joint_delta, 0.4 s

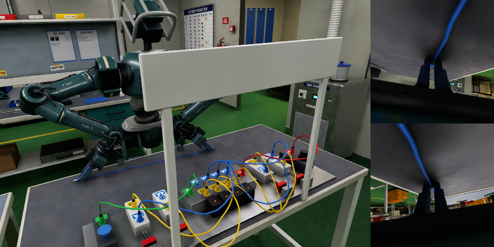R joints 87 61 -132 129 52 -103 -5, 264 -399 16, -7 -70 -71, 100 -9 0, 9. L joints 91 6 -128 109 84 -98 9, 321 155 16, 7 69 -72, -99 10 0, 10. Torso joints 379. Base. Camera 1161 -384 530, -83 42 -36, 46 89 -4

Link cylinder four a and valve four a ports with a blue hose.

R541545517541518490478491 L531526527537518495520490 B500500500
